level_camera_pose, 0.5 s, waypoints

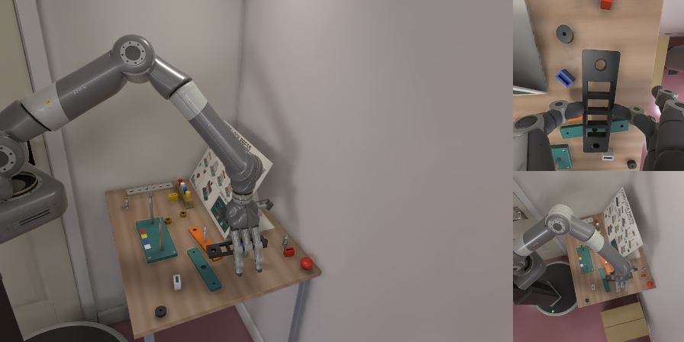R 5 692 814, 1 100 -1, 35 -2 -94, 43, tips 0 -35 158, 30 99 174, 0 31 161, -30 97 175. Base. Camera 1543, 4 46 89, 100 -9 0
R501673453501600499535498406043t500500500i500500500m500500500r500500500 B500500500

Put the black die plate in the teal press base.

R472659462499600498476498403028t500513495i500496502m500480491r500497502
